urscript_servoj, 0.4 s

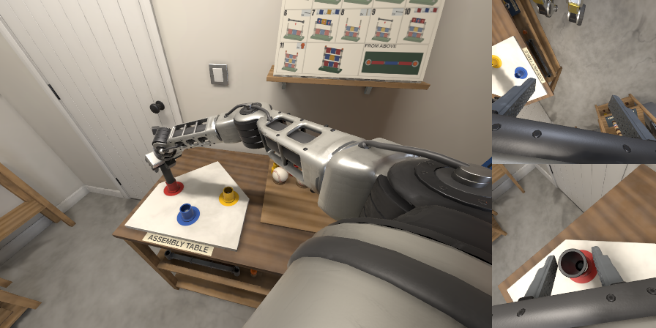R joints 83 20 -105 53 -110 41 42, 694 -158 156, 59 6 -81, 10 -99 0, 53. L joints 160 40 -112 100 -35 107 -122, 292 177 570, 0 0 -100, 0 100 0, 110. Torso joints 483. Base. Head -43 40. Camera 102 -58 585, 56 -52 -64, -68 -73 0
servoj([1.4421, 0.3472, -1.8375, 0.9331, -1.9133, 0.7235, 0.7363]) # right
rq_move(133) # right
servoj([2.7868, 0.7045, -1.9553, 1.7497, -0.6130, 1.8732, -2.1255]) # left
rq_move(0) # left
set_torso([0.483])
set_base([0.000, 0.000, 0.0000])
set_head([-0.7510, 0.6993])

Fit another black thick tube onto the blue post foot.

servoj([1.4647, 0.3702, -1.8381, 0.9815, -1.9224, 0.7438, 0.7580]) # right
rq_move(132) # right
servoj([2.7875, 0.7047, -1.9551, 1.7508, -0.6127, 1.8728, -2.1248]) # left
set_base([0.000, 0.000, 0.0004])
set_head([-0.7495, 0.6989])
